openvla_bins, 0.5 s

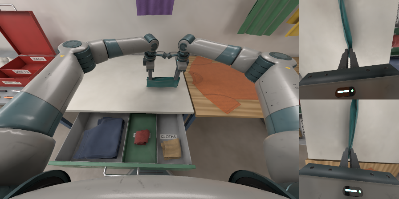R 194 -161 755, 0 51 86, 2 -86 51, 8. L 5 -164 757, 0 51 86, -2 86 -51, 7. Base. Head 0 51. Camera 793, 0 -62 -79

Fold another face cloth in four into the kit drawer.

128 149 127 156 127 126 12 128 151 127 156 127 126 14 128 128 128 128 128
